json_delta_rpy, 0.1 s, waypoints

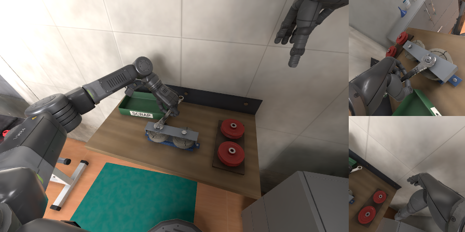R 473 -160 1264, 0 0 -100, 100 0 0, 96, tips 15 -12 123, 21 106 124, 4 106 125, -13 107 122, -28 104 102. L 514 137 937, 7 -7 -99, 30 95 -5, 5, tips 18 -33 106, 18 -60 108, 7 -45 63, -10 -43 56, -22 -42 51. Base. Head 14 46. Camera 82 -2 1414, 66 18 -73, 24 -97 -2

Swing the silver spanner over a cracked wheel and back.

{"right": {"position": {"x": -0.4, "y": 0.5, "z": 0.2}, "rotation": {"roll": -0.1, "pitch": 0.2, "yaw": 0.0}}, "left": {"position": {"x": 0.2, "y": 4.2, "z": -0.4}, "rotation": {"roll": -0.9, "pitch": 0.3, "yaw": 2.3}, "grip": 0.00, "thumb": {"thumb_x": -0.3, "thumb_y": -3.7, "thumb_z": -2.6}, "index": {"index_x": 1.4, "index_y": 6.4, "index_z": -3.2}, "middle": {"middle_x": 0.0, "middle_y": -0.1, "middle_z": 0.0}, "ring": {"ring_x": -0.1, "ring_y": -0.2, "ring_z": -0.1}, "little": {"little_x": 1.1, "little_y": 1.7, "little_z": 1.6}}, "base": {"forward": 0.1, "left": 0.1, "turn_left": 0.1}}
